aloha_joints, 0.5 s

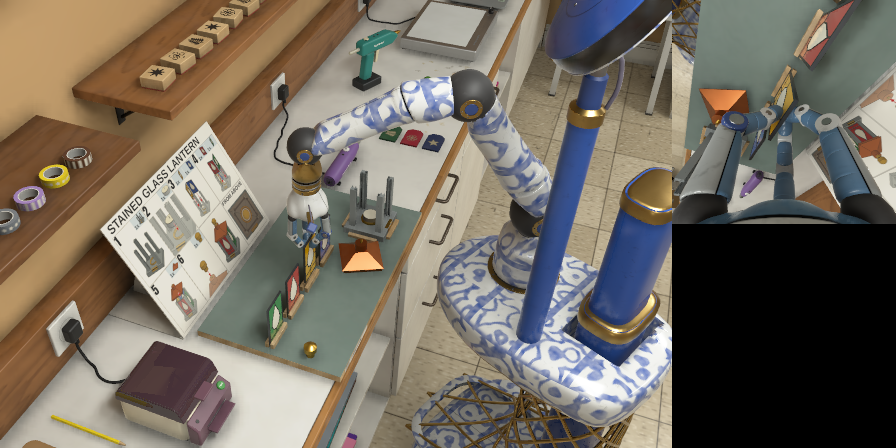R joints -50 26 -5 92 2 62 21, 393 352 145, 0 0 -100, 91 40 0, 0, tips 0 -10 146, 5 4 145, -4 4 145. Torso joints 527. Base. Camera -512 1144 1230, 54 -53 -65, -69 -72 0
[-0.879, 0.454, -0.087, 1.602, 0.038, 1.085, 0.366, 0.00, 0.000, -0.010, 0.146, 0.005, 0.004, 0.145, -0.004, 0.004, 0.145, 0.527, 0.000, 0.000, 0.000]

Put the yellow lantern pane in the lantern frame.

[-0.789, 0.317, -0.049, 1.449, 0.021, 1.378, 0.071, 0.36, 0.000, 0.025, 0.118, -0.033, -0.019, 0.101, 0.033, -0.019, 0.099, 0.527, 0.000, 0.000, 0.000]
